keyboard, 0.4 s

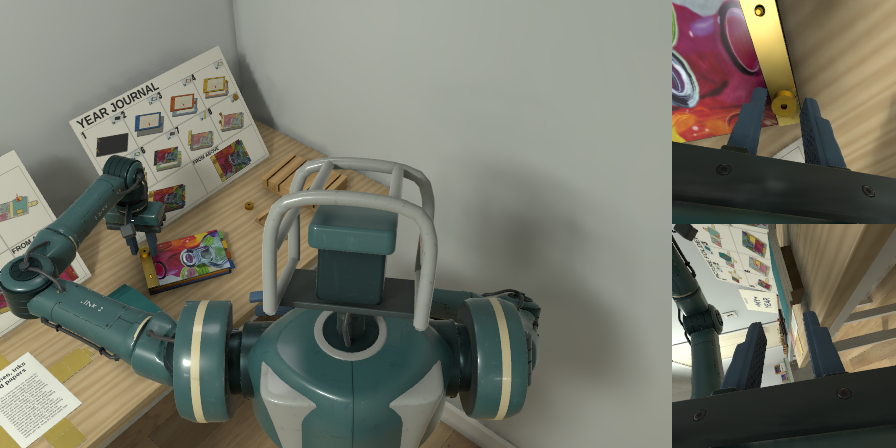R -146 1007 848, -99 17 -2, 17 98 6, 34. L -408 1029 1018, 0 100 0, -100 0 9, 31. Base. Camera 1071, 0 68 73, 100 0 0

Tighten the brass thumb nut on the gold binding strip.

L> r1 q47
